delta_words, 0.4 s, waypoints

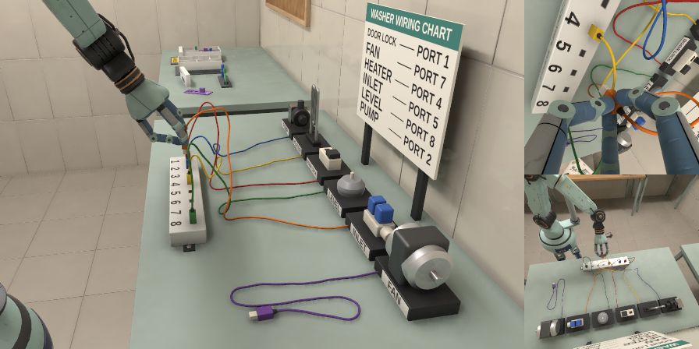R -183 363 908, 55 83 10, 82 -56 15, 7, tips 0 -5 143, 14 5 146, -14 5 146. Base. Camera 536, 0 45 90, 100 0 0

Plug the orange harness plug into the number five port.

R right 4 down 81 away 2 tipaway 2 tipright 7 close 7t500507496i474493484m525492484 B500500500
